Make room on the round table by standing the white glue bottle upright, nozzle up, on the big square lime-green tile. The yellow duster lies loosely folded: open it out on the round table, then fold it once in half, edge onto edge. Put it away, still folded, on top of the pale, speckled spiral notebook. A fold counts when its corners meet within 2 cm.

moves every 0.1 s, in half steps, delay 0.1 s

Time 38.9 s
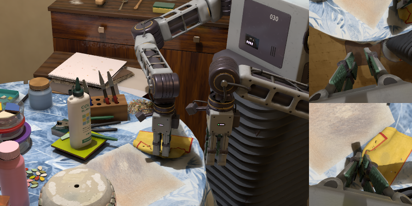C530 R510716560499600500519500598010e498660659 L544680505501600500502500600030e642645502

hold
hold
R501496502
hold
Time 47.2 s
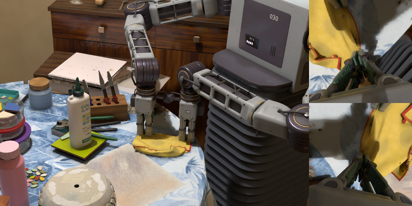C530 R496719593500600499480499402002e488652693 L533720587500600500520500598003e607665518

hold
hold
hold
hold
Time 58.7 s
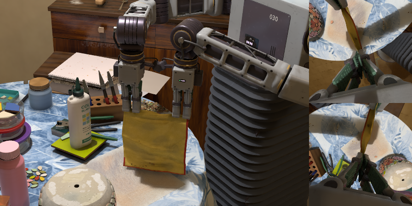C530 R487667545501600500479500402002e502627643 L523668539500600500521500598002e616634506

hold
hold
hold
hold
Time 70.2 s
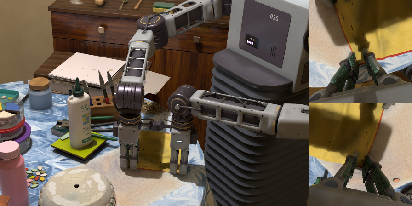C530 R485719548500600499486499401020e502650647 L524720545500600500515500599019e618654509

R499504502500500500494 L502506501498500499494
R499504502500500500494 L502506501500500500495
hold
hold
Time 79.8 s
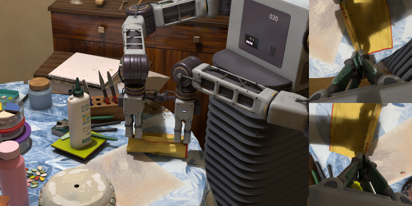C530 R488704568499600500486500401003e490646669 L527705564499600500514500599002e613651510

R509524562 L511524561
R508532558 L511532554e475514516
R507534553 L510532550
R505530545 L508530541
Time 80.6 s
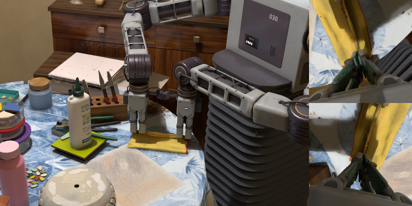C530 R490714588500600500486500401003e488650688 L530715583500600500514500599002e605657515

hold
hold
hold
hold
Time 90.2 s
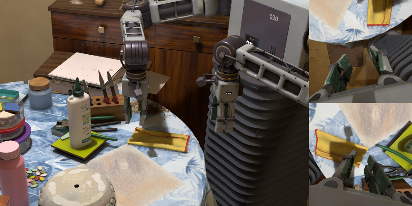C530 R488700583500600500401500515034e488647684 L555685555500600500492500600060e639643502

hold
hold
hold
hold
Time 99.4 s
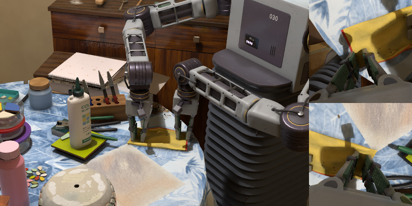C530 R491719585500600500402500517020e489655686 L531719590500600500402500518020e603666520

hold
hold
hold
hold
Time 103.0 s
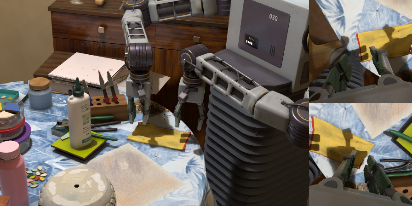C530 R490706593500600500402500517032e487649693 L535704584499600500402499518060e608659515

R494490484 L557460424
L554462427
L547468438
R501496502 L535476453
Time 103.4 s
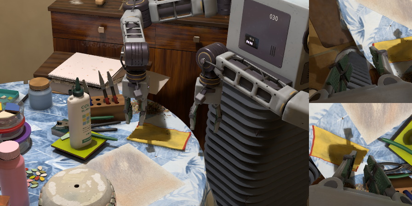C530 R488704589500600500402500517032e487648689 L545696570499600501402499518060e625654506

R499496502500502500500 L519486474
hold
hold
hold
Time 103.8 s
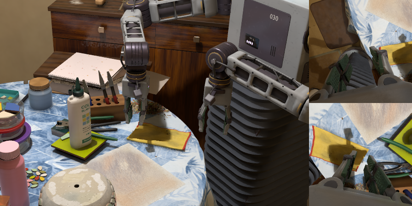C530 R488703589500600500402500518032e487648689 L551692561499600501402499518060e633651504

hold
hold
R502498501
hold
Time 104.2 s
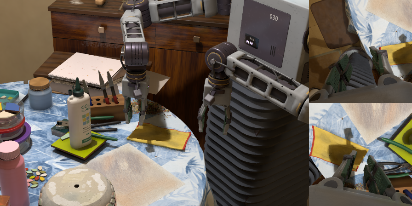C530 R488703589500600500402500518032e487648689 L551692561500600500402500518060e632652504

hold
hold
L502496501
hold
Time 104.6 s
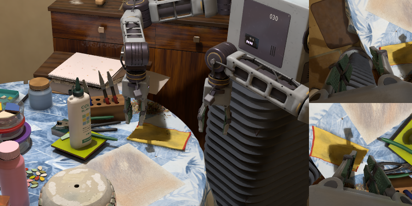C530 R488704589500600500402500518032e487648689 L551693561500600500402500518060e632652504

hold
hold
hold
hold
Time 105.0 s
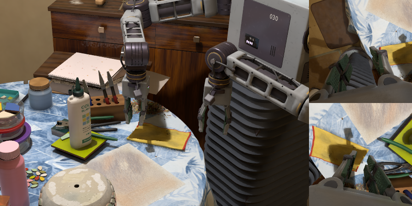C530 R488704589500600500402500518032e487648689 L551692561500600500402500518060e633651504

hold
hold
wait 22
R502504507499502498504 L503502497500508500460
R505514512499504496500 L502506492500518500460
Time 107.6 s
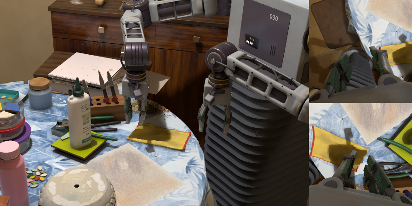C530 R488704589500600500402500518032e487648689 L551692561500600500402500518060e633651504

R506524518498508493500 L504512486500528500460
R507528520498510491500 L505514483498534499464
R505530520498512491500 L505516481498536499500
R506530516498510493500 L505514481500538500500
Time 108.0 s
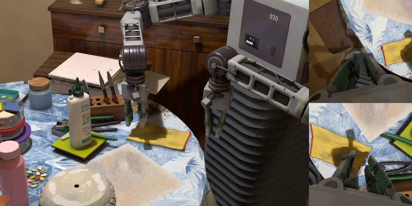C530 R489708592505600499403505523036e488651693 L551695558500600500406500535009e635652504

R505530512499506496500 L505516481500538500500e513494497
R504526507 L505514481500538500500
R501522502 L503514480498538499500
R500516500 L503514480500536500500
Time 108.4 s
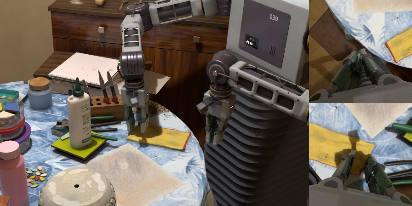C530 R490715594508600498404509528036e488654696 L552699554500600500419500559010e638651503

R502512501 L504514485500530500500
R501508502 L505508489500522500500
R501502502 L503502495498512499500
hold
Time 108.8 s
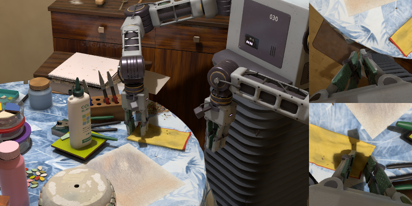C530 R490718594508600498404508528036e489656695 L552702550500600500435500576010e641651503

R501498502
L499498502500500500500
hold
hold
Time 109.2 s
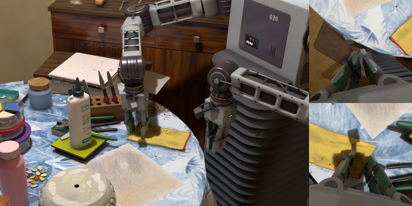C530 R490718594508600498404508528036e489656696 L552702550501600499436501577010e641651503

R499500502
R497502503
R497506503
hold
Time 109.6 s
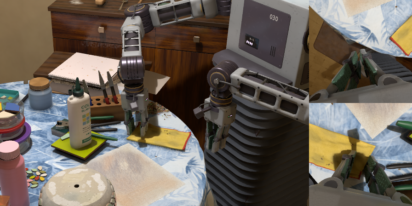C530 R489718594508600498404508528036e489656696 L552702550501600500436501577010e641651503

hold
R502504501500500500464 L502498501
hold
R504504501
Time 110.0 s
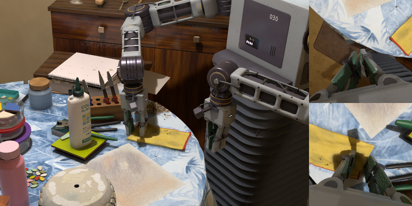C530 R489719594507600497404508528033e489656696 L552702550501600500436501577010e641651503

R504504501
hold
hold
hold
hold
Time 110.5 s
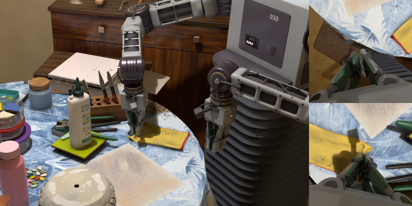C530 R489719594508600497404508528004e489656696 L552702550501600500436501577010e641651503

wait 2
R504490501
R506480502501500502500
R510464501501500504500
R515448500502500507500
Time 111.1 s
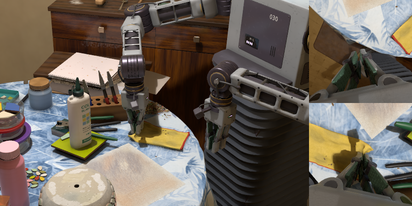C530 R490717594507600498404507528003e489655696 L552702550501600500436501577010e641651503

R517434496502500507500
R520432493502500507500
R520442495502500507500
R517456498
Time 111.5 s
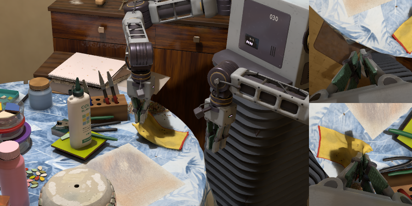C530 R493704593502600499404502528003e488651694 L552702550501600500436501577010e641651503

R511474499
hold
hold
hold
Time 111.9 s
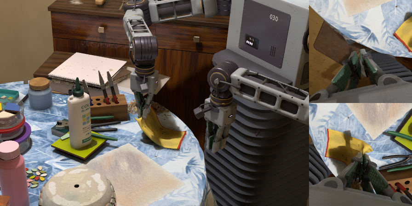C530 R495700592501600500404501528003e487650692 L552702550501600500436501577010e641651503

hold
hold
hold
hold
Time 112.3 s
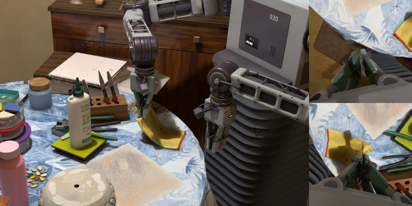C530 R495700592501600500404501528003e487650692 L552702550501600500436501577010e641651503

hold
hold
hold
hold
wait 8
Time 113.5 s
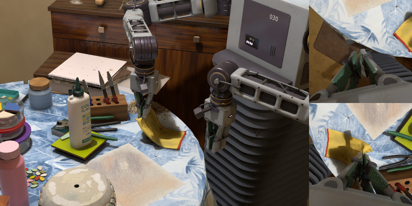C530 R495700592501600500404501528003e487650692 L552702550501600500436501577010e641651503

hold
hold
hold
hold
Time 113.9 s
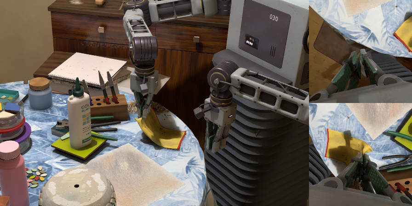C530 R495700592501600500404501528003e487650692 L552702550501600500436501577010e641651503

hold
hold
hold
hold
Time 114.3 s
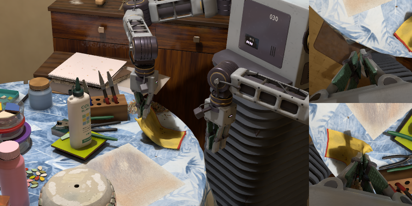C530 R495700592501600500404501528003e487650692 L552702550501600500436501577010e641651503

hold
hold
hold
hold
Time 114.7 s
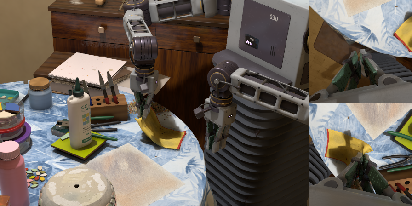C530 R495700592501600500404501528003e487650692 L552702550501600500436501577010e641651503

hold
hold
hold
hold
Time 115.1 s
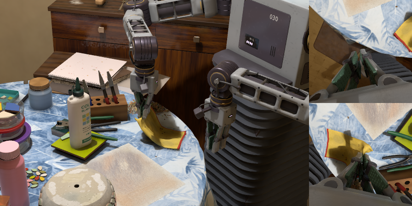C530 R495700592501600500404501528003e487650692 L552702550501600500436501577010e641651503

hold
hold
R510480501
R519462499
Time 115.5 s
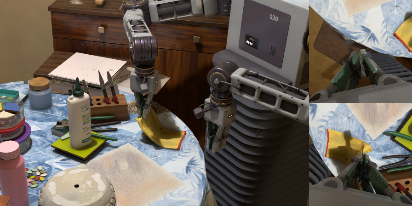C530 R495700592501600500404501528003e487650692 L552702550501600500436501577010e641651503

R530444497e496474483
R538434497502500501500
R540424498
R539426500
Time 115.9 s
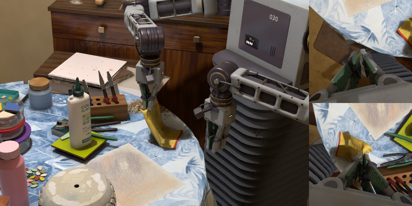C530 R500690591500600500404500528003e487645690 L552702550501600500436501577010e641651503

R534424511500500500500
R530424526e495458511
R522424543e494444530
R515428555e497436543 Le496500501
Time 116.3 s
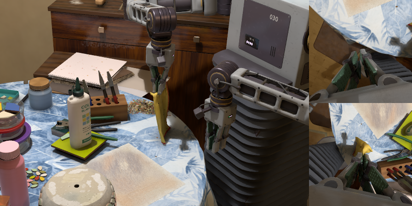C530 R508675593500600500404500528003e486639689 L552702550501600500436501577010e641651503

R508434566e501444554
R500442572e504458565
R489454582501502498500e508478574
R478466592
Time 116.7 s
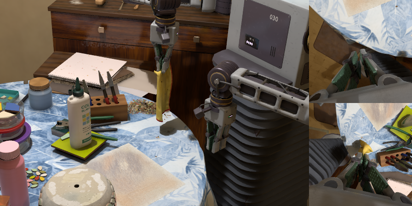C530 R510661606500600499404500528003e486627701 L552702550501600500436501577010e641651503

R469480595502504501500
R463492596502504501500 L501498502
R461496595502504501500
R460496597
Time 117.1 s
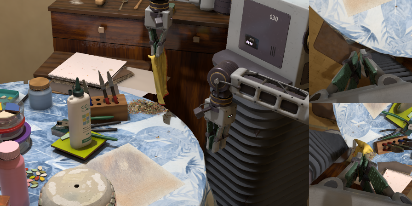C530 R505657622500600499405500530003e489627720 L552702550501600500436501577010e641651503

R463496596502504501500
R461496595
R461498593502504501500
R462498591
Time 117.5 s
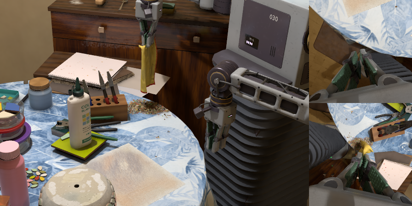C530 R496656644500600500405500532003e498629740 L552702550501600500436501577010e641651503

R461500587
R461500587
R462502583500502500500
R462502583
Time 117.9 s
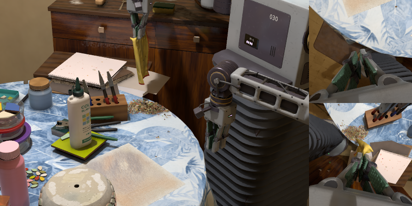C530 R487657663500600500406500533003e510630756 L552702550501600500436501577010e641651503

R462504581
R462502581502500501500
R463502579
R463504577
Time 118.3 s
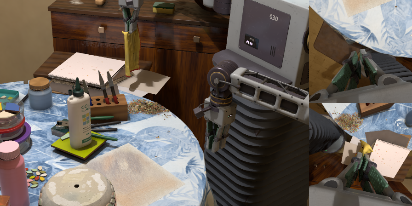C530 R479658680500600499406500534003e523629766 L552702550501600500436501577010e641651503

R460506566
R460508552
R461510531
R462510519
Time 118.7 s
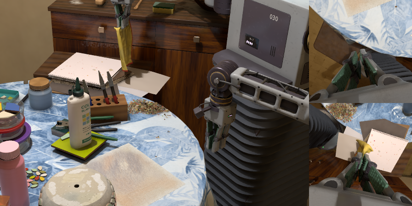C530 R470660694500600500406500534003e530628771 L552702550501600499436501577010e641651503

R468506510
R477504509
hold
R499498502
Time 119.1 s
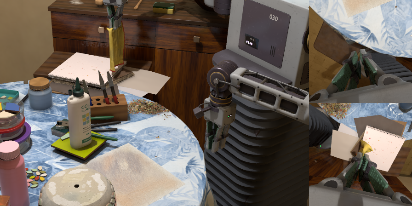C530 R463662698500600500406500534003e528629770 L552702550501600499436501577010e641651503

hold
R502496499
hold
hold
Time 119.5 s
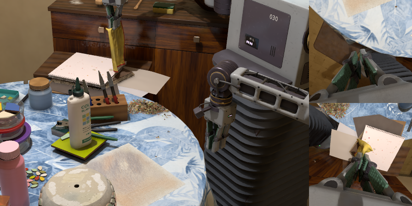C530 R463662698499600500406499534003e528629770 L552702550501600499436501577010e641651503

R503494497
hold
hold
R504496499
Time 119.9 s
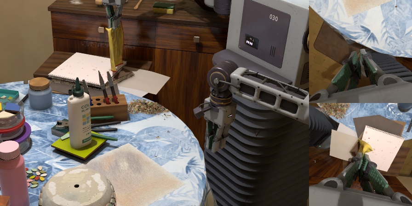C530 R462662697499600500406499534003e528629770 L552702550501600499436501577010e641651503

hold
hold
hold
hold
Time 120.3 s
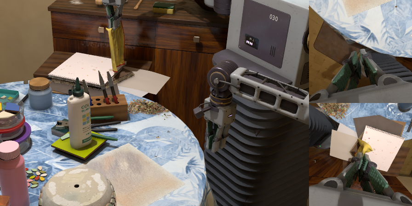C530 R463662697499600500406499534003e528629770 L552702550501600499436501577010e641651503

hold
hold
hold
hold
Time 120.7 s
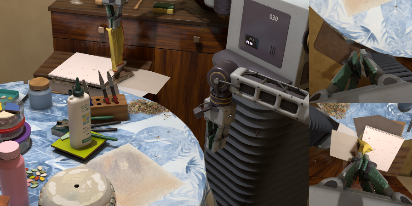C530 R463662697499600500406499534003e528629770 L552702550501600499436501577010e641651503

hold
hold
hold
hold
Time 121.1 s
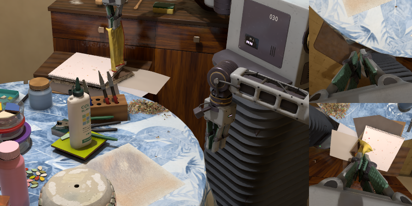C530 R463662697499600500406499534003e528629770 L552702550501600499436501577010e641651503

hold
hold
hold
hold
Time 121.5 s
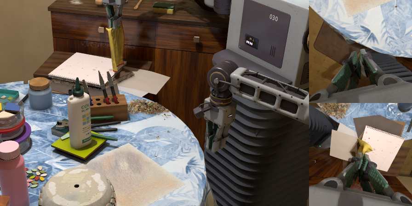C530 R463662697499600500406499534003e528629770 L552702550501600499436501577010e641651503

hold
hold
hold
hold
